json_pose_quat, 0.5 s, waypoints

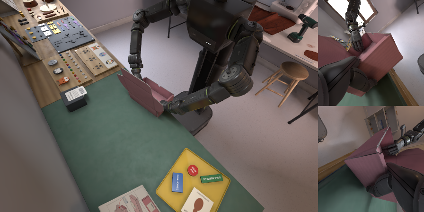R 499 -149 801, 47 2 -88, -6 100 -1, 5, tips 9 34 103, 18 50 104, 4 52 104, -11 52 102, -23 53 91. L 467 93 810, 1 -9 -100, -11 99 -9, 3, tips 13 -32 103, 18 -48 105, 2 -48 104, -11 -48 101, -23 -49 91. Base. Camera 846 465 1629, -38 -42 -83, -77 63 4
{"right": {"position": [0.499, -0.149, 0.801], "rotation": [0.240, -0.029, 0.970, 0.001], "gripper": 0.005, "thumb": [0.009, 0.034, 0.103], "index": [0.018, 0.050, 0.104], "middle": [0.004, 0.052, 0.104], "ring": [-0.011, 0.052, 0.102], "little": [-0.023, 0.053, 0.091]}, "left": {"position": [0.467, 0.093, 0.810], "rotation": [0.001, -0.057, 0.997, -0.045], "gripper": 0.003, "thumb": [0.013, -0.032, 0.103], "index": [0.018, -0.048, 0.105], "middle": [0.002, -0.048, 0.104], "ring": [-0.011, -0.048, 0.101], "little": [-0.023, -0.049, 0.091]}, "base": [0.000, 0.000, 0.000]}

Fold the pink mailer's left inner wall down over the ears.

{"right": {"position": [0.549, -0.136, 0.800], "rotation": [0.240, 0.022, 0.971, -0.010], "gripper": 0.000, "thumb": [0.013, 0.050, 0.097], "index": [0.017, 0.045, 0.102], "middle": [0.004, 0.048, 0.102], "ring": [-0.011, 0.049, 0.102]}, "left": {"position": [0.543, 0.105, 0.803], "rotation": [0.002, -0.007, 0.999, -0.046], "gripper": 0.000, "thumb": [0.019, -0.068, 0.079], "index": [0.016, -0.029, 0.095], "middle": [0.004, -0.036, 0.097], "ring": [-0.010, -0.046, 0.100], "little": [-0.024, -0.049, 0.091]}}
